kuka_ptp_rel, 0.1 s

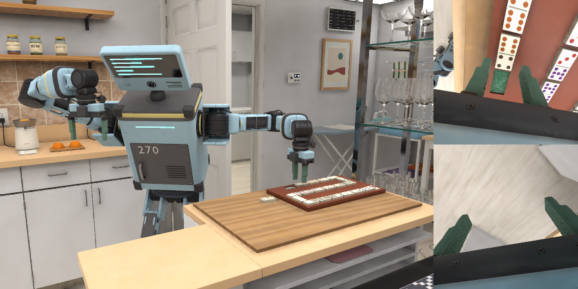R joints 148 42 -92 114 -60 98 -107, 396 -173 263, 0 0 -100, 0 100 0, 110. L joints 118 135 -91 122 88 -92 -66, 137 605 60, 0 0 -100, 80 60 0, 43. Torso joints 419. Base. Camera 1584 474 470, -97 -14 -18, -15 99 -1

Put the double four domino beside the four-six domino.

R: PTP_REL {A1 -0.10, A2 0.00, A3 -0.05, A4 0.02, A5 -0.07, A6 -0.06, A7 -0.01}
L: PTP_REL {A1 0.12, A2 -2.84, A3 0.03, A4 1.85, A5 0.19, A6 -0.19, A7 3.79}
